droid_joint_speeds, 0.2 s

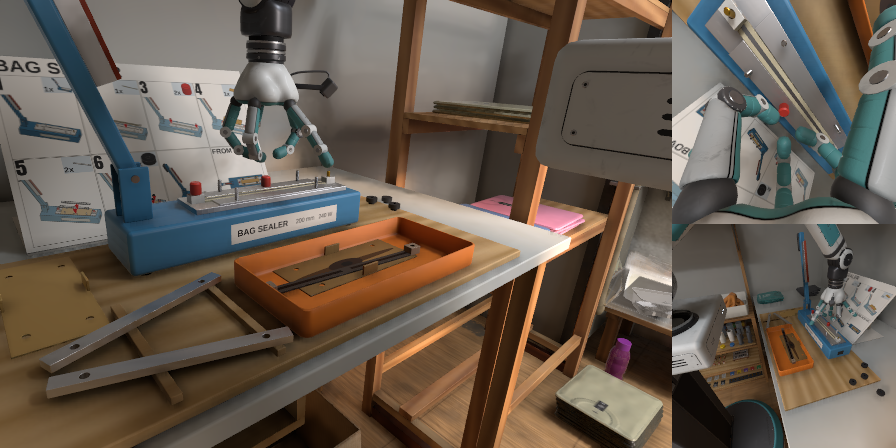R joints -15 42 91 0 46 -77, 627 153 131, 0 0 -100, -4 100 0, 28, tips 0 -22 133, 112 -36 129, 13 18 133, -13 18 133, -111 -36 131. Torso joints 785. Base. Camera 33 494 264, 72 -61 -33, -63 -78 6

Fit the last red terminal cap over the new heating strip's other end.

[0.00, 0.11, -0.02, 0.00, -0.08, 0.00, 0.82, 0.000, 0.000, 0.000, 0.000, 0.000, 0.000, 0.000, 0.000, 0.000, 0.000, 0.000, 0.000, 0.000, 0.000, 0.000, 0.000, 0.000, 0.000, 0.00]
